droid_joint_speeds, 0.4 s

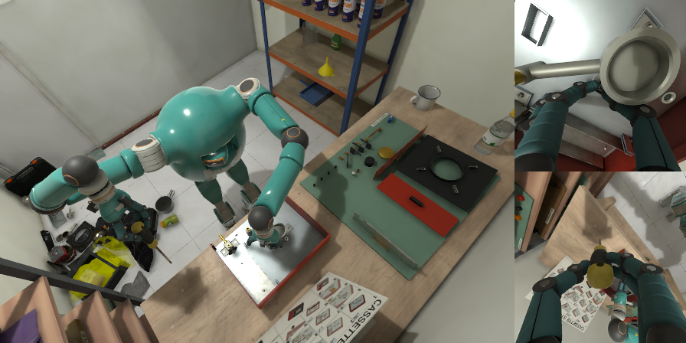R joints 136 111 -64 119 -65 108 82, 366 -363 298, 34 -1 -94, -74 61 -28, 22, tips 0 -21 144, 12 17 146, -12 20 146. L joints 118 22 -76 62 -86 90 102, 550 -72 37, 1 0 -100, 80 60 1, 35, tips 0 10 146, 12 -9 147, -12 -74 146. Torso joints 411. Base. Camera 836 -185 972, -50 24 -83, 60 79 -13

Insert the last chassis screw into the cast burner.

[0.00, 0.00, 0.00, 0.00, 0.00, 0.00, 0.00, 0.94, 0.000, 0.000, 0.000, 0.000, 0.000, 0.000, 0.000, 0.000, 0.000, 0.00, 0.00, 0.00, 0.00, 0.00, 0.00, 0.00, 0.71, 0.000, 0.006, 0.000, 0.000, -0.011, 0.000, 0.000, 0.000, 0.000, 0.000, 0.000, 0.000, 0.000]
